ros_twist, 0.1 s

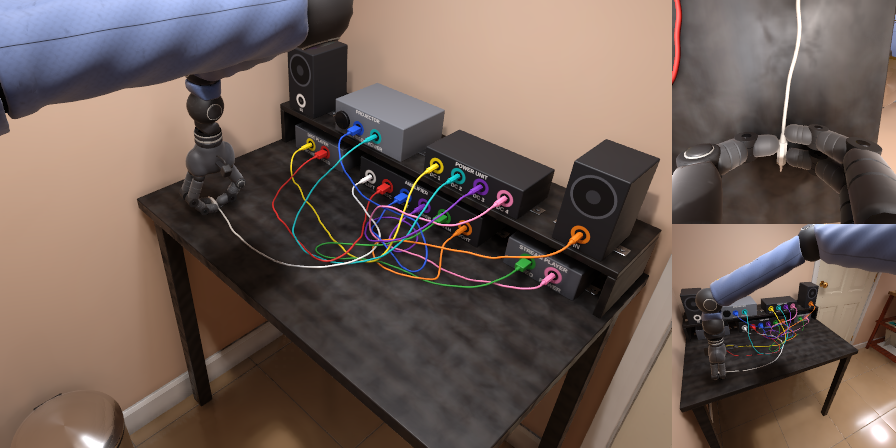R 719 -503 2, 4 4 -100, -46 89 2, 6, tips 0 -17 158, 15 10 160, -15 13 160. Base. Camera -411 -650 775, 80 -10 -60, -12 -99 1

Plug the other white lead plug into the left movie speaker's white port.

twist: {linear: {x: 0.000, y: 0.000, z: 0.000}, angular: {x: 0.00, y: 0.00, z: 0.00}}
gripper: {position: 0.000}
thumb: {thumb_x: 0.000, thumb_y: 0.086, thumb_z: -0.062}
index: {index_x: 0.000, index_y: -0.070, index_z: -0.047}
middle: {middle_x: 0.000, middle_y: -0.065, middle_z: -0.049}
cmd_vel: {linear: {x: 0.000, y: 0.000}, angular: {z: 0.00}}
